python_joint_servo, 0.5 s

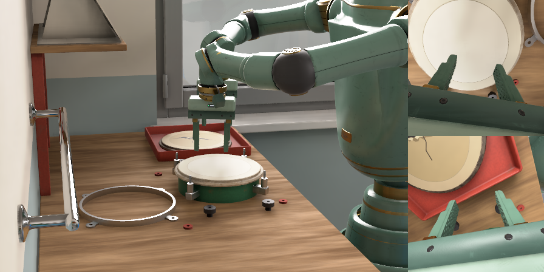R joints 82 57 -85 119 -137 104 135, 435 -249 104, 0 -1 -100, -96 27 0, 61. L joints 89 9 -89 82 111 -105 1, 506 -8 108, 1 0 -100, 96 -27 1, 60. Torso joints 255. Base. Camera 858 1525 583, -20 -94 -28, -98 21 0
right.servo_j([1.437, 0.992, -1.481, 2.071, -2.386, 1.812, 2.357])
right.gripper.move(0.061)
left.servo_j([1.551, 0.154, -1.558, 1.436, 1.934, -1.837, 0.022])
left.gripper.move(0.060)
torso.move(0.255)
base.move(0.000, 0.000, 0.000)

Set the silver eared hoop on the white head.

right.servo_j([1.494, 0.932, -1.486, 2.009, -2.358, 1.844, 2.238])
right.gripper.move(0.074)
left.servo_j([1.552, 0.232, -1.510, 1.359, 1.947, -1.857, -0.159])
left.gripper.move(0.045)
